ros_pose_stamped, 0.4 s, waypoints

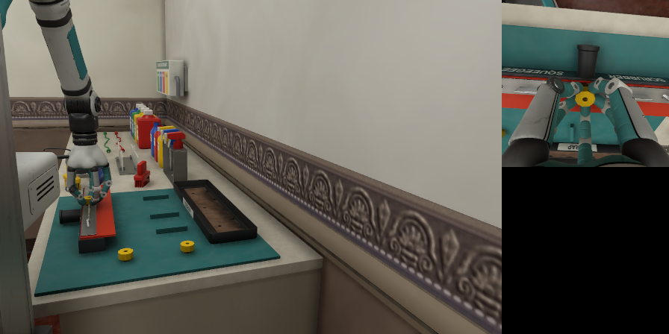R 557 -60 72, 0 0 -100, 79 -62 0, 23, tips 0 -20 146, 20 -5 146, 12 15 146, -11 16 146, -19 -5 146. Camera -502 -309 411, 96 -17 -23, -17 -99 3
pose: {position: {x: 0.5573, y: -0.0601, z: 0.0725}, orientation: {x: 0.899, y: 0.437, z: -0.001, w: 0.001}}
gripper: {position: 0.0230}
thumb: {thumb_x: 0.0000, thumb_y: -0.0200, thumb_z: 0.1457}
index: {index_x: 0.0195, index_y: -0.0054, index_z: 0.1461}
middle: {middle_x: 0.0119, middle_y: 0.0151, middle_z: 0.1459}
ring: {ring_x: -0.0113, ring_y: 0.0156, ring_z: 0.1460}
little: {little_x: -0.0194, little_y: -0.0049, little_z: 0.1463}

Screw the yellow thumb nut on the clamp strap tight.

pose: {position: {x: 0.5562, y: -0.0595, z: 0.0740}, orientation: {x: 1.000, y: 0.018, z: 0.001, w: -0.003}}
gripper: {position: 0.0086}
thumb: {thumb_x: 0.0000, thumb_y: 0.0040, thumb_z: 0.1307}
index: {index_x: -0.0145, index_y: 0.0036, index_z: 0.1211}
middle: {middle_x: -0.0089, middle_y: -0.0121, middle_z: 0.1207}
ring: {ring_x: 0.0091, ring_y: -0.0116, ring_z: 0.1210}
little: {little_x: 0.0166, little_y: 0.0001, little_z: 0.1203}
